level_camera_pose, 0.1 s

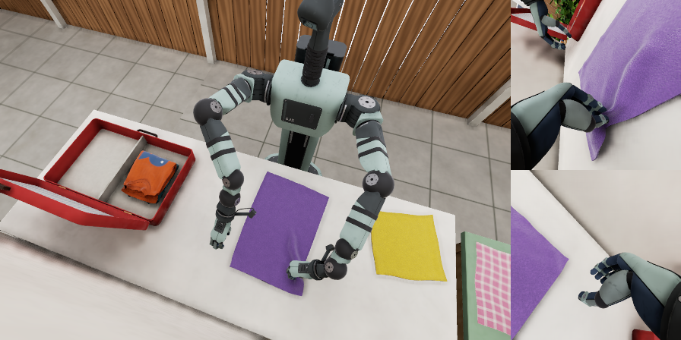R -115 983 254, 1 100 0, -45 0 -89, 36, tips 13 15 105, 18 64 105, 3 64 106, -10 64 102. L 145 1057 152, -7 99 -9, 98 5 -18, 1, tips 12 -28 105, 18 -42 105, 3 -42 105, -11 -40 103. Base. Camera 1082, 0 87 48, 100 0 0
R471746313501600500455500411036t500500500i500500500m500500500r500500500 L536764288493599491598505482001t500500500i500500500m500500500r500500500 B500500500

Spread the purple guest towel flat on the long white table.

Rm499500500 L536764288493599491598505482000t503479492i498513494m501504497
